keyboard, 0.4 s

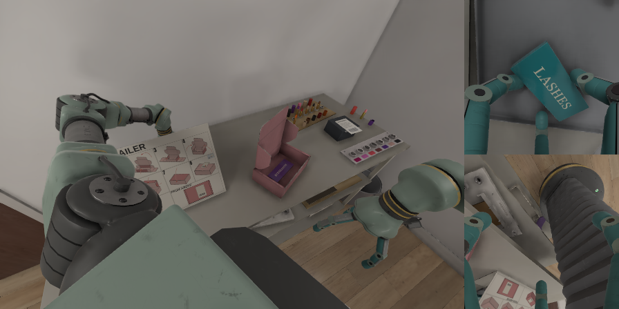R 301 496 166, -24 97 -3, -57 -17 -80, 135, tips 0 -75 146, 66 38 147, -66 37 147. L -295 646 588, -4 100 1, -96 -4 28, 66, tips 0 48 147, 27 -18 148, -37 -21 147. Base. Head 42 47. Camera 670, 0 74 68, 100 0 0

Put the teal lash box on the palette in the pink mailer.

R> x1 L> r23 s1 x15 thumb 0 3 -1 index -4 3 0
